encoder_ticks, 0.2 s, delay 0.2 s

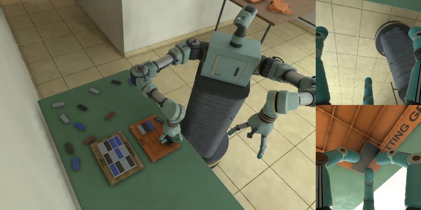R joints 85 41 -89 103 -129 107 67, 497 -204 831, 0 0 -100, -77 63 0, 29, tips 0 -25 133, 18 12 132, -18 12 132. L joints 117 24 -98 79 -108 121 -76, 533 130 1077, 0 0 -100, 0 -100 0, 142, tips 0 82 147, 71 -41 147, -71 -41 147. Torso joints 285. Base. Camera 1123 -160 1830, -64 -13 -76, -29 95 8
3011,2515,1031,3216,585,3261,2812,29,0,-25,133,18,12,132,-18,12,132,3385,2323,933,2952,823,3425,1179,142,0,82,147,71,-41,147,-71,-41,147,285,0,0,2048

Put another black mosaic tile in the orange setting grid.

2997,2514,1030,3212,579,3251,2820,15,0,-21,131,16,9,131,-17,9,131,3385,2323,933,2952,823,3425,1179,142,0,82,147,71,-41,147,-71,-41,147,285,0,0,2048
